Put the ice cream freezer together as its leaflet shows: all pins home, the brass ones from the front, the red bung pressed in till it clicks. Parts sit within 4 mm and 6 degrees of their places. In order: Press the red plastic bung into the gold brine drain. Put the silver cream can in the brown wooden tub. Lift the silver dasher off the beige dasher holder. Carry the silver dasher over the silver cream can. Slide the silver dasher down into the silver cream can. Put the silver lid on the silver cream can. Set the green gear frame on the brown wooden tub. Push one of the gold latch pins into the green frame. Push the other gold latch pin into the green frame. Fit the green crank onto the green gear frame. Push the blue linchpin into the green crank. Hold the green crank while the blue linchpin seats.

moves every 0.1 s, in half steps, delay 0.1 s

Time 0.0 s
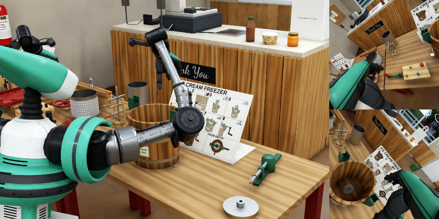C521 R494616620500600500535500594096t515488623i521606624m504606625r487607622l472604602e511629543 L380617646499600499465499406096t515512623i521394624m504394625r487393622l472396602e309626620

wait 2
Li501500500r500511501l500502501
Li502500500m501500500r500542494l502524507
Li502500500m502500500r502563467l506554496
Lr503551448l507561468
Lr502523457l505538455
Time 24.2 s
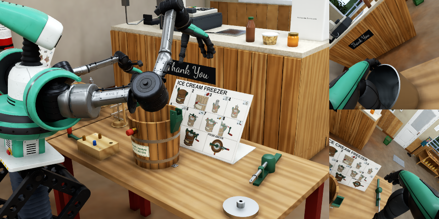C521 R521591610500600500581500559096t515488623i521606624m504606625r487607622l472604602e485597532 L455674774500600501448500414096t515528614i521381616m504381618r487379613l472383593e377627698

Li500506504m500505504r500506504l500504504
Li500506504m500505504r500506504l500504504
Li500503501m500506503r500506504l500505504
Li500501500m500506503r500506503l500505504
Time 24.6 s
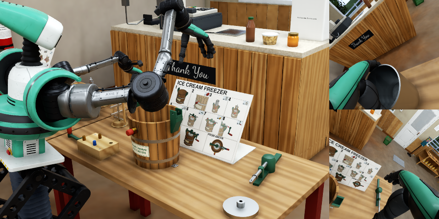C521 R521591610500600500581500559096t515488623i521606624m504606625r487607622l472604602e485597532 L455674774500600501448500414096t515531612i521385619m504387622r487386618l472388597e378627698

Lm500506503r500506503l500504503
Lm500505503r500506503l500504503
Lt500499500m500501500r500503502l500504503
Lt500492504i500505502m500503500
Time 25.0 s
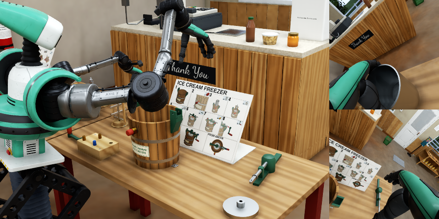C521 R521591610500600500581500559096t515488623i521606624m504606625r487607622l472604602e485597532 L455674774500600501448500414096t515531612i521385619m504390624r488393621l472394601e378627698

Lt500481509i500511504m500507500
Lt501471511i499518505m500511501
Lt501473509i499518505m500513502
Lt501475506i499520505m500517502r500502500l500501501
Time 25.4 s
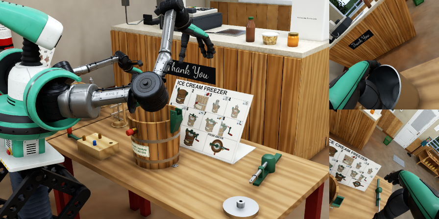C521 R521591610500600500581500559096t515488623i521606624m504606625r487607622l472604602e485597532 L455673774500600500448500414096t515516620i521392621m504393624r488393621l472395602e378627698

Lt501475505i499519506m500518502r500504500l500503502
Lt500474504i499521506m500520501r500505500l501504502
Li499523506
L502500501t498476504i500526506m501521501r500506501
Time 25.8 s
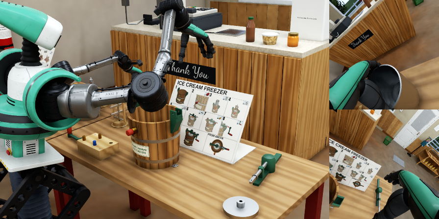C521 R521591610500600500581500559096t515488623i521606624m504606625r487607622l472604602e485597532 L455673774500600500448500414096t517514621i521389621m503393625r487396621l472399604e377627698

L502484501
L502464501e493484508
L500442500t496477503i499525506r501506501
L500426494
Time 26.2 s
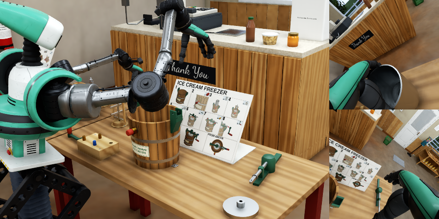C521 R521591610500600499581501559096t515488623i521606624m504606625r487607622l472604602e485597532 L455667774499600500448500414096t517514621i522390621m504393625r487397621l472399604e376625699

L503418478501502498500
L507412464503504497500t495478503m501522501
L510412449503506497500
L515414433503508497500t494480503i499526506
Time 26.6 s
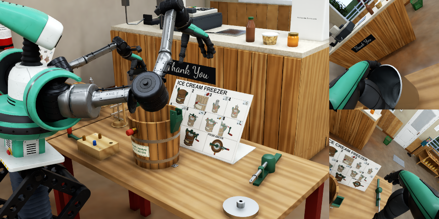C521 R521591610500600500581500559096t515488623i521606624m504606625r487607622l472604602e485597532 L457647765502600502446503416096t517514621i522390621m504393625r487397621l472399604e373622702

L519418422503510497500
L518422418503512497500
L519428414503512499500
L520432412503512499500t495479503r501507502e504486501
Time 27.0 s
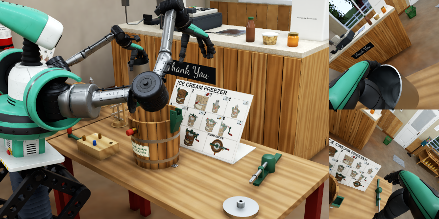C521 R521591610500600500581500559096t515488623i521606624m504606625r487607622l472604602e485597532 L461634750504600505440506420096t516514621i522390621m504393625r487397621l472399604e371621702

L521436408503514499500e506486500
L520438405503516499500e511486499
L520442404503516499500
L520444404501516498500m501523501
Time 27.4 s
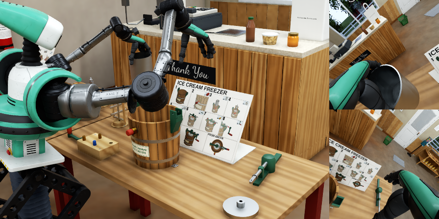C521 R521591610500600500581500559096t515488623i521606624m504606625r487607622l472604602e485597532 L466620727506600507431509428096t516514621i522390621m504393625r488397622l472399604e373619702

L521446402500518500500
L521450400502518501500
L520452399502518501500
L520456399499520502500
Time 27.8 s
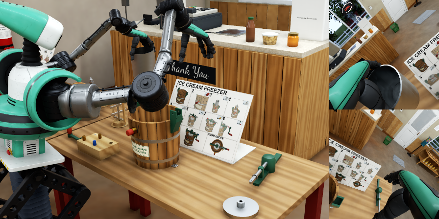C521 R521591610500600500581500559096t515488623i521606624m504606625r487607622l472604602e485597532 L470609706507600507422509439096t516514621i522390621m504393625r488397622l472399604e380616700

L520460397499520502500
L520464397501520503500
L518468397499522502500e541476475
L519470395499522504500e540476473
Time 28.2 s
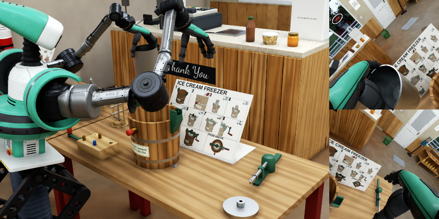C521 R521591610500600500581500559096t515488623i521606624m504606625r487607622l472604602e485597532 L474603683506600506413508452096t516515621i522391621m504394625r488398622l472399604e389611695

L519476393499524504500e538470474
L519484393496524505500e533470475
L519492395496524505500e529468476
L519502395496524505500e524472476
